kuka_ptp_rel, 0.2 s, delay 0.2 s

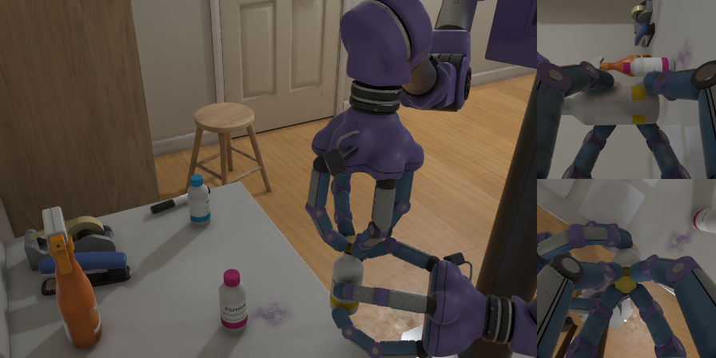R joints 55 -12 66 51 -146 -167, 758 -131 194, 17 3 -99, -61 -78 -13, 18, tips 0 -19 177, 18 -1 177, 0 18 177, -19 0 177. L joints 38 -11 45 103 -74 -31, 765 -128 106, 33 -94 -3, -67 -21 -71, 53, tips 0 39 177, 35 3 177, -3 -34 177, -34 -4 177. Camera 1252 100 623, -68 -51 -53, -60 80 -1

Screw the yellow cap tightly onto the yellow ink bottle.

R: PTP_REL {A1 1.96, A2 0.27, A3 -3.78, A4 0.81, A5 -0.14, A6 0.65}
R: GRIP(3.1)
L: PTP_REL {A1 0.07, A2 0.02, A3 -0.14, A4 0.05, A5 0.01, A6 -0.07}
L: GRIP(38.1)
